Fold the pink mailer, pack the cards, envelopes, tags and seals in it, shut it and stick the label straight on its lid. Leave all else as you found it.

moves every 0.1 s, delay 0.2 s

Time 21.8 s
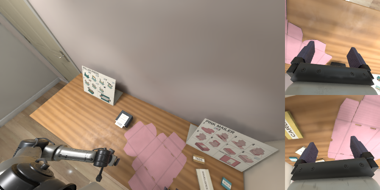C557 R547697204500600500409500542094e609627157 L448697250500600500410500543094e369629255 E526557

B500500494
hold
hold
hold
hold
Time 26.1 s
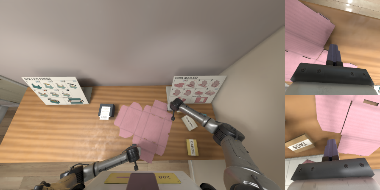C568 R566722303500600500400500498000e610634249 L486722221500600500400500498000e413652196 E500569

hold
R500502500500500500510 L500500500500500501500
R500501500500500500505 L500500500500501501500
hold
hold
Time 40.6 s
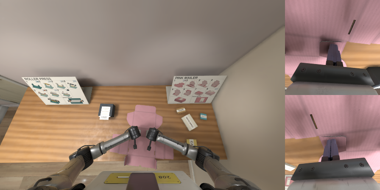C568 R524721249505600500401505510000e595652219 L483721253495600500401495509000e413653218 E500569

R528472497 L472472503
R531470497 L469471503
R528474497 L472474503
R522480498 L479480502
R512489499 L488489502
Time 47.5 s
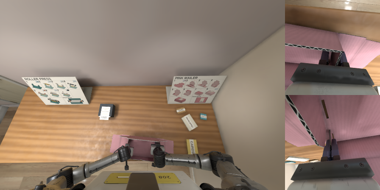C568 R530716231503594534400500510002e606647215 L473723221500600500400500509025e401647194 E500569

L498506513
L500505517
L501505517
L502507513
L501508507
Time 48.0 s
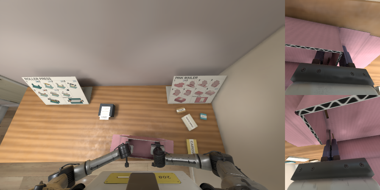C568 R530716231503594534400500510002e606647215 L473724226500600499400500509040e402648198 E500569

L500508505
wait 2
R500501500500499500528 L500507505501500500460
hold
R500500500
R500499500
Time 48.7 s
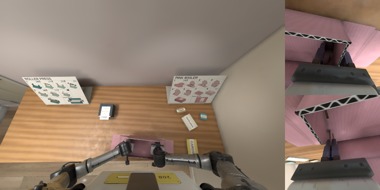C568 R530716231503594534400500509002e606647215 L473724228500600499400500509040e403649199 E500569

R501498501
R501497501 L500507503500500500500
R501492499495500500500e503498506
R501485496489500501500e507495509
R506473492483500502500e514491510
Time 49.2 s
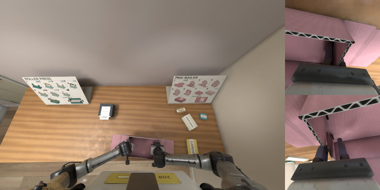C568 R530715231503594533400500509030e606646216 L473724228500600501400500509003e403649199 E500569

R513465487479500502500e521486509
R530474486481500501500
R545490484487500501500
R553507486493500501500
R552518489498500502500
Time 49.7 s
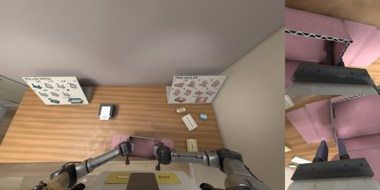C568 R538703225500600503400500509030e620637219 L473724228500600500400500509003e403649198 E500569

R546528492500500504500e528472493
R538532494501500505500e519479496
R527531498501500505500
R517527499
R508523500500500502500
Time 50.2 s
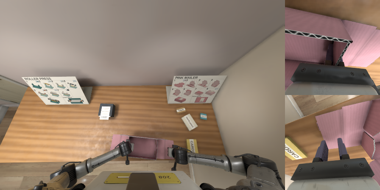C568 R560713220495600500401495509030e632625215 L473724228500600500400500509003e403649199 E500569

R501520501
R497513502
R493505502
R492502502
R490501502
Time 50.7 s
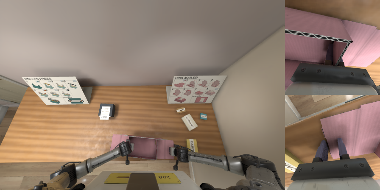C568 R564725220491600500401491509031e631627215 L473724228500600500400500509003e403649199 E500569

R491499502500500503500
R491496502502499506500
R492494502508499510500
R492492501514501513500
R493490500512504515500 L501508501
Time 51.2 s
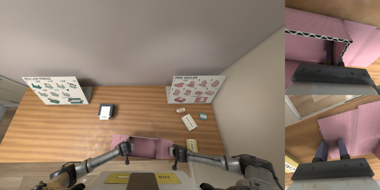C568 R562724220489599503401489508032e631626213 L473724228500600500400500509003e402648199 E500569

R495489501505506515500
R493490502496503515500
R492490502489499515500
R491489502486495516500e508489536
R490489502488494516500e505490537
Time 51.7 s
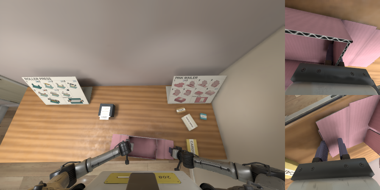C568 R562720220470594513406468512032e635621208 L473724229500600500400500510003e402648199 E500569

R488490502499497513500e503495511
R486490501508500510500e501500484
R487495499508501506500
R491499501
R495501502
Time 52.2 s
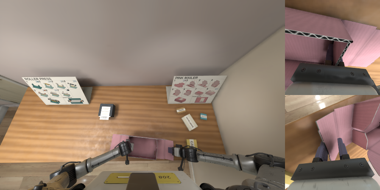C568 R556715221448585503415448509030e638618215 L473724229500600500400500509003e403649199 E500569

hold
hold
hold
R499499501500500500470
hold
hold
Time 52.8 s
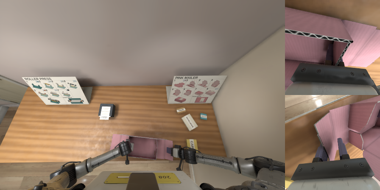C568 R554715221447585505416447508030e637619214 L473724229500600500400500509003e403649199 E500569

R501500500
hold
hold
hold
hold
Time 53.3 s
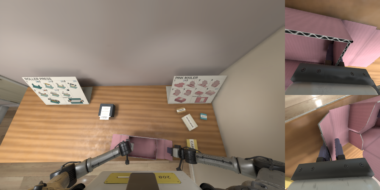C568 R554715221447585505416447508013e637619214 L473724229500600500400500509003e403649199 E500569

R502500500
hold
R499496500499500494500
R494488501498500485500
R490481501498500479500
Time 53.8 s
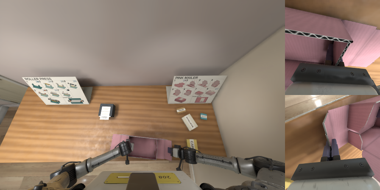C568 R554714221449586505415449508002e637619214 L473724229500600500400500509003e403649199 E500569

R486479502498500478500
R484478502498500482500
R481478502499500487500
R479479502499500491500
R477482503499500494500
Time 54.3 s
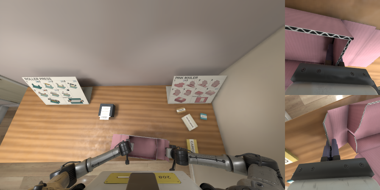C568 R547704222483599501402483509002e631627217 L473724229501600500400501509003e403649199 E500569

R477486503500500497500
R476489503500500498500e480517508
R476492503500500498500
R476495503500500498500
R482499502500500498500
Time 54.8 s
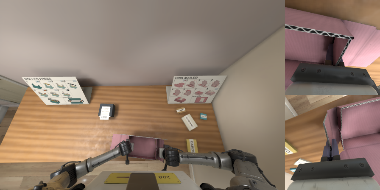C568 R537697223493600501401493509002e622635219 L473724229500600500400500509003e403649199 E500569

R490501501
hold
hold
hold
R504503500500500504540
R510503499501500508540
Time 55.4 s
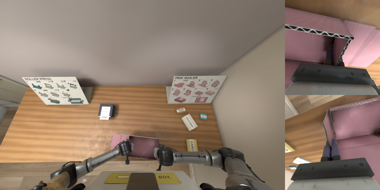C568 R531696223496600500401496509002e615641221 L473724229500600500400500509003e403649199 E500569

R517505499501500512540
R521506498502500516540
R525509498502500520540
R528506497502500522540
R533498497502500522540
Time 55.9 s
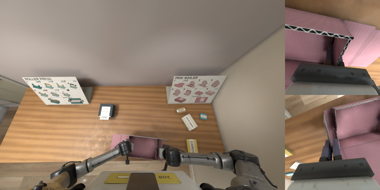C568 R538697222477597502403477509016e630628217 L473724229500600500400500509003e403649199 E500569

R537491497502500521535
R540494497502500518500
R540503496502500514500
R537516496501500509500
R531526497500500505500
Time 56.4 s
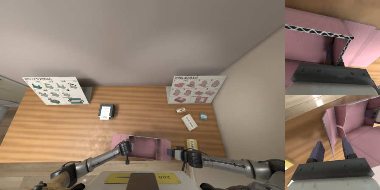C568 R555697221447584505416446508057e644608213 L473724229500600500400500509003e403649199 E500569

R513532499
R494533501500500501500
R475527502500500501500
R465517504501500501500
R458504505501500502500e483527504
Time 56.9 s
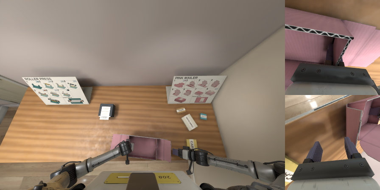C568 R565709220439579505421439508065e644609212 L473724229500600500400500509003e403649199 E500569

R457494505500500502500
R457490506500500502500
R459490504
R463493504500500498500
R468494503500500495500
